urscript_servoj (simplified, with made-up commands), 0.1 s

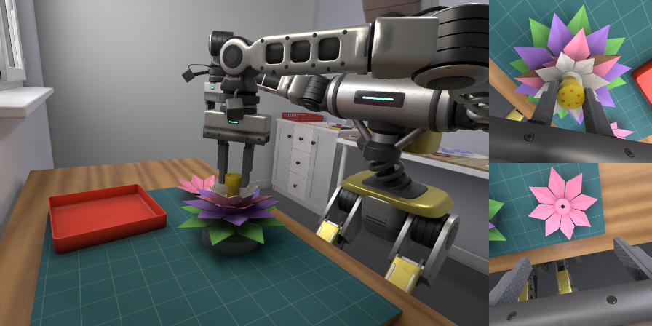R joints 116 65 -101 116 -74 97 -122, 374 -272 946, 0 0 -100, -11 -99 0, 110. L joints 103 -1 -101 66 -73 85 -79, 480 -56 895, 1 -1 -100, 58 -81 1, 32. Torso joints 301. Base. Camera 768 326 1057, -61 -75 -26, -79 61 7
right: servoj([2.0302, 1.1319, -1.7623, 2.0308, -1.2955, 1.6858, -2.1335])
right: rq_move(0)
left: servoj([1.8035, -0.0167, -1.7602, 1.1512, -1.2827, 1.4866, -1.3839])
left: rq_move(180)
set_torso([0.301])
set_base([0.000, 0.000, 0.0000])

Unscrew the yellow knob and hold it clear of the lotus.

right: servoj([2.0296, 1.1312, -1.7624, 2.0292, -1.2955, 1.6858, -2.1345])
left: servoj([1.8249, -0.0248, -1.8073, 1.1451, -1.2355, 1.4575, -0.9176])
left: rq_move(252)
set_base([0.000, 0.000, -0.0001])
